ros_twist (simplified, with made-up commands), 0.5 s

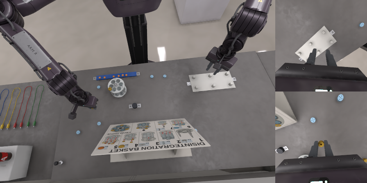R 487 -315 91, 0 0 -100, -30 -95 0, 19. L 421 337 157, 0 0 -100, -77 -64 0, 30. Base. Camera 746 -42 790, -40 -2 -92, 14 99 -9

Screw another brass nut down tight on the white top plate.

right_twist: {linear: {x: -0.109, y: 0.207, z: 0.065}, angular: {x: -0.02, y: 0.00, z: 1.68}}
right_gripper: {position: 0.014}
left_twist: {linear: {x: 0.000, y: 0.000, z: 0.000}, angular: {x: 0.00, y: 0.00, z: 0.00}}
left_gripper: {position: 0.030}
cmd_vel: {linear: {x: 0.000, y: 0.000}, angular: {z: 0.000}}
